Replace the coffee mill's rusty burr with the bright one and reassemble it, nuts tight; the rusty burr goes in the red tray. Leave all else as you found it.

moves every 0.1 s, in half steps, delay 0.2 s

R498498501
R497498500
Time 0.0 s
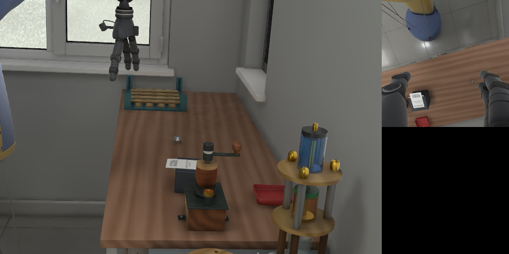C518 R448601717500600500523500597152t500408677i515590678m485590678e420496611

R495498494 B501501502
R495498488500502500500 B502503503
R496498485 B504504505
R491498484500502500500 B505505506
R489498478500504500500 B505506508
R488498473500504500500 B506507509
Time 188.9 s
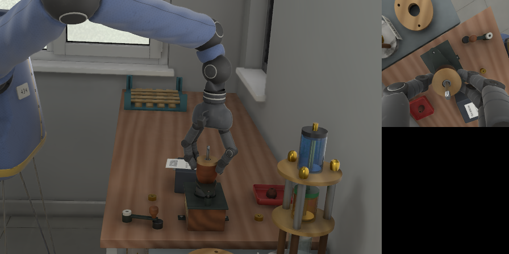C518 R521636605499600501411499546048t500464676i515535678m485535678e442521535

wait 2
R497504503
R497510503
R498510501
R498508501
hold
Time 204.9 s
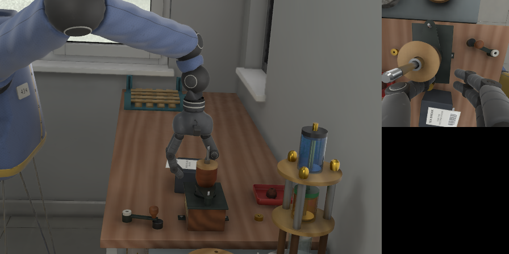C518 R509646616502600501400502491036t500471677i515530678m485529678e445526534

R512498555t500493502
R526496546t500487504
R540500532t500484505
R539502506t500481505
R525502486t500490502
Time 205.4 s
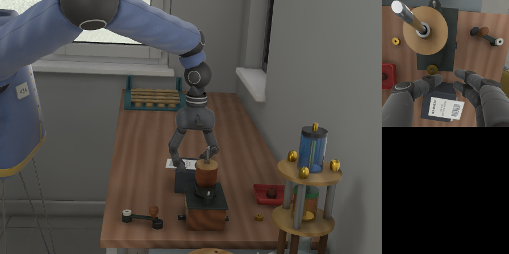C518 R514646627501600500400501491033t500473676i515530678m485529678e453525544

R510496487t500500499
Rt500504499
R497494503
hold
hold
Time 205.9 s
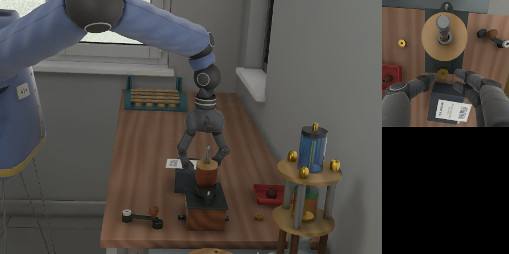C518 R518646625501600500400501491039t500468677i515530678m485529678e453526543

Rt500501500
R498498501
Re501498504
hold
hold
hold
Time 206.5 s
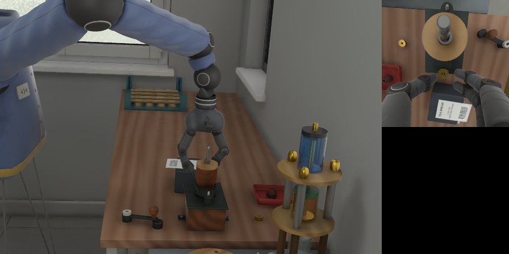C518 R518646625501600500400501491038t500469677i515530678m485529678e453525544

R488498492
R477496483
R478496474
R481498469
R473500471t500509498
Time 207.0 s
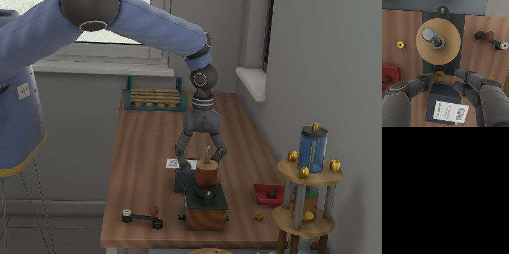C518 R515646622502600500400502490045t500462678i515530678m485529678e450525540

R463500479t500512498
R461500485t500514498
R465500496t500513498
R477500509t500503499e499498498
R488498520t500497500
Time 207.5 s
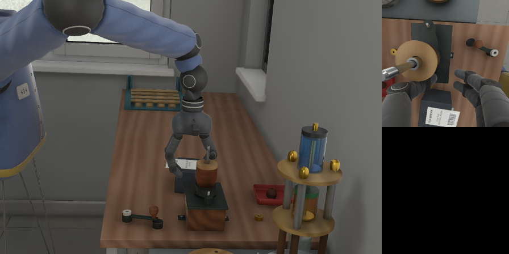C518 R507646615502600500400502491034t500473676i515530678m485529678e444527533

R505498525
R516498525
R517498530t500498501
R517496535t500493502
R523498533t500488504
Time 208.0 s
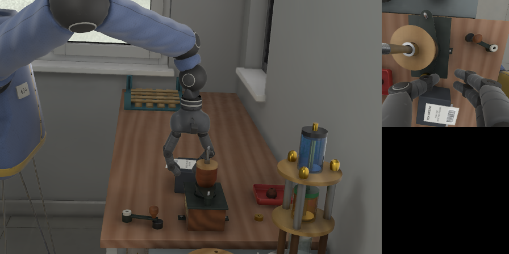C518 R508646621501600500400501491029t500478674i515530678m485529678e448525538

R532498525t500485504
R538498517t500480505
R535498507t500480505e513500518
R520500496t500494501
R508494485t500504499
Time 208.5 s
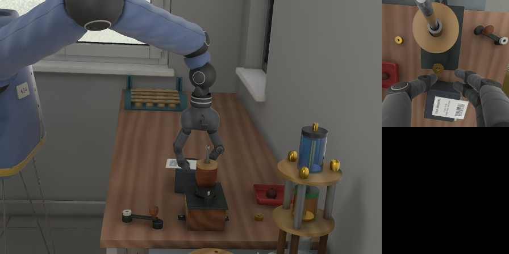C518 R516647627500600500400500490043t500464678i515530678m485529678e454525545

R500494487t500507499
Rt500505499
hold
hold
Rt500501500
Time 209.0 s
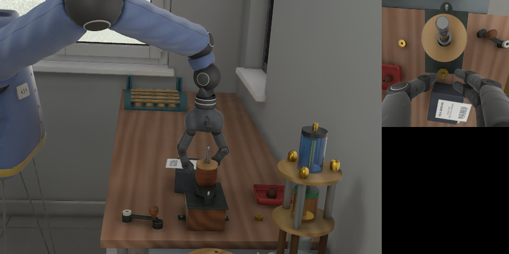C518 R518646625501600500400501491039t500468677i515530678m485529678e453525544

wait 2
R500488503
R500476503
R504460502
R513452502
R532466504
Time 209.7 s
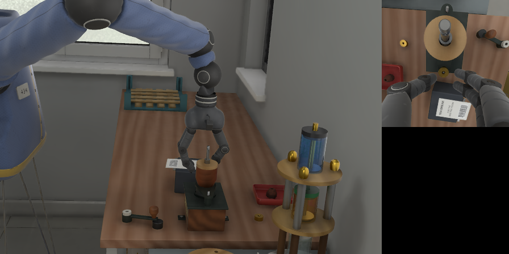C518 R518643625501600500400501491038t500469677i515530678m485529678e451523544

R554488504498500501500e526498533
R572510505e539508543
R584524503e545520543
R586530490500500500500e544528539
R584532476e540532532
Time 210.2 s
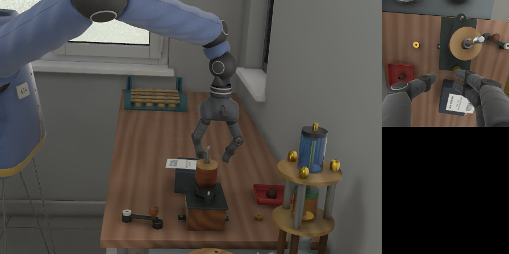C518 R532639625500600500400500490038t500469677i515530678m485529678e458523553

R579532460e533532524
R571532451499500498500e530536517
R561544448e530542511
R551556452e529548507
R534564466499500498500e528568492
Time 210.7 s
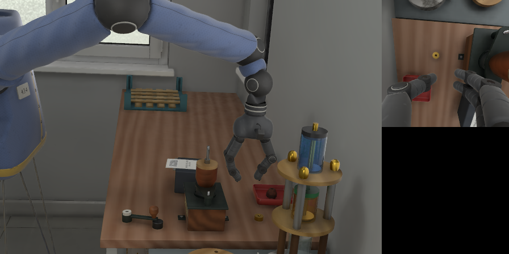C518 R554649616498600500400498490038t500469677i515530678m485529678e467531560

R517562480e525572486
R505548490
R500528500
R497510503
hold
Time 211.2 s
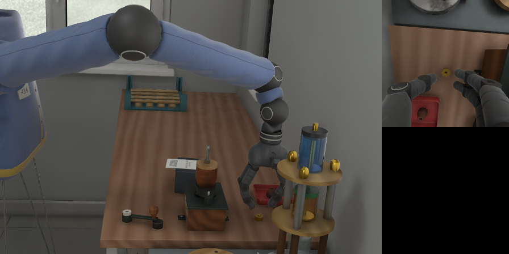C518 R562665609498600500400498490038t500469677i515530678m485529678e472544558

hold
hold
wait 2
R498504501t500503499i500497499m500498499
R498514501t500507498i500495499m500495499
R498522501t500503499i500497499m500498499
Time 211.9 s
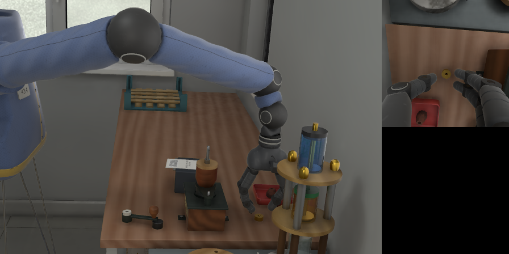C518 R562666609498600500400498490038t500469677i515530678m485529678e472544558

R500526503t500499500i500500501m500499500
R498524501i500501501m500501501
R497516503500500500500t500498501
hold
R497502503
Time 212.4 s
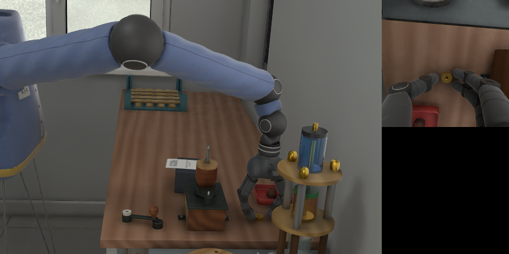C518 R562673609498600500400498490033t500472676i515528679m485527678e474548558

hold
hold
Rt500503501i500495500m500495500
Rt500511501i500487500m500487500
Ri500487499
Rt500503499i500498499m500498499
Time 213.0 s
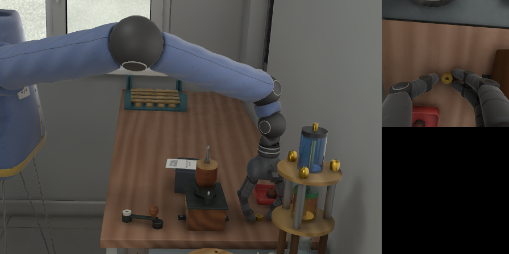C518 R562673609499600500400499491027t500474677i515523679m485523679e473548558

Rt500505498i500496498m500497498
Rt500507497i500495498m500495498
Rt500509497i500493498m500493498
hold
hold
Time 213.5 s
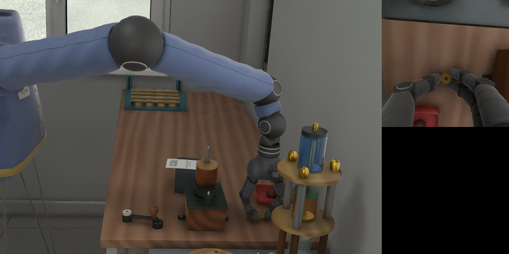C518 R562673609499600500400499491015t500479676i515516677m485517678e473548558

R496492501
R494480500
R492458494
R483440483
R470430465e470462473
R459430451
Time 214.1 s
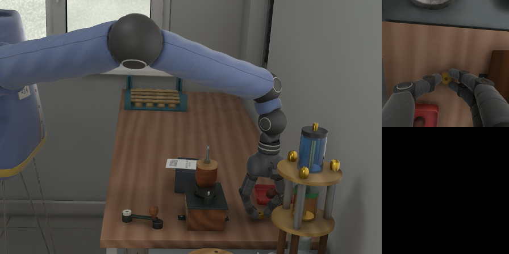C518 R561667607498600500400498490014t500480676i515516677m485517678e470544555

R453428448
R450428450
R448426460
R442424468
R437424478e449462467
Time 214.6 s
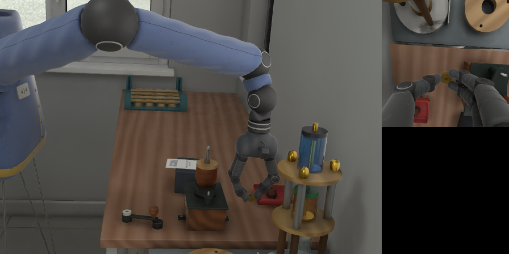C518 R549648594499600500400499490014t500480676i515516677m485517678e456533541

R433428486
R431438493
R433454499
R445484500
R459514501
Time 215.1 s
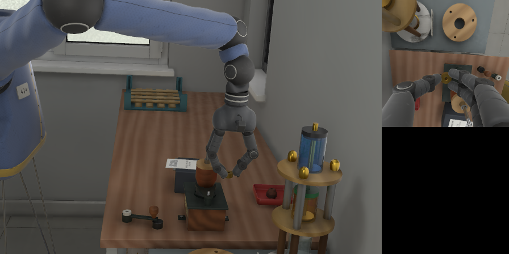C518 R531630589500600500400499490014t500480676i515516677m485517678e440524530

R474542501e501520486
R487556503e511526491
R494546502e512528492
R496528501501500502500e509520495
R497510503
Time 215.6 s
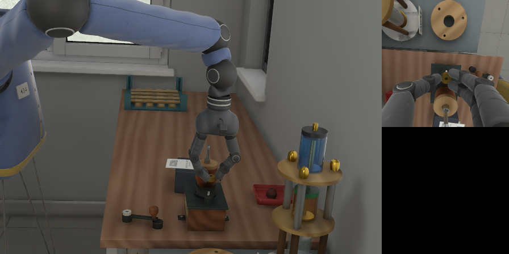C518 R524639588498600499400498490014t500480676i515516677m485517678e439529527

hold
hold
R498496501
hold
hold
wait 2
